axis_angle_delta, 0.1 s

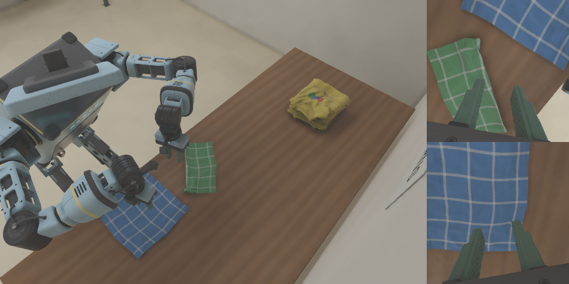R 547 -154 944, 8 6 -99, 99 7 8, 35. L 529 55 943, 7 -6 -100, -100 -8 -6, 33. Base. Camera 945 -472 1903, -27 55 -79, 87 48 4

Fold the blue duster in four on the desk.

right position: -0.1 0.0 0.0
left position: -0.1 0.0 0.0; rotation: -0.32 -0.94 0.12 0.1
base: -0.6 -0.5 -6.3
